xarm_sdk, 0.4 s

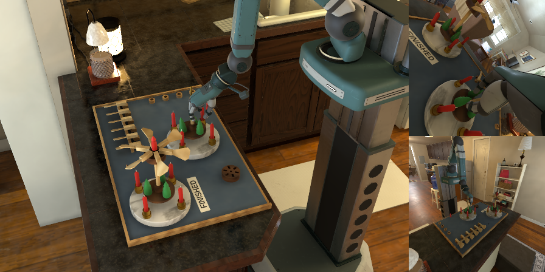R 476 -130 1056, 4 -20 -98, 100 -7 5, 14, tips 15 26 124, 15 67 126, 7 43 72. Base. Camera 955 994 2008, -31 -70 -65, -91 41 -1
arm.set_servo_cartesian([475.6, -130.2, 1056.0, 176.9, 11.3, 85.1])
arm.set_gripper_position(120)
arm.move_thumb(14.9, 26.5, 124.3)
arm.move_index(14.8, 67.2, 125.7)
arm.move_middle(6.7, 42.8, 72.1)
base.move(0.0, 0.0, 0.0)

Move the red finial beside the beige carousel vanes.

arm.set_servo_cartesian([475.7, -130.6, 1147.6, 177.0, 11.3, 85.1])
arm.set_gripper_position(116)
arm.move_thumb(14.9, 26.7, 124.3)
arm.move_index(14.6, 66.7, 125.6)
arm.move_middle(6.7, 43.8, 74.1)
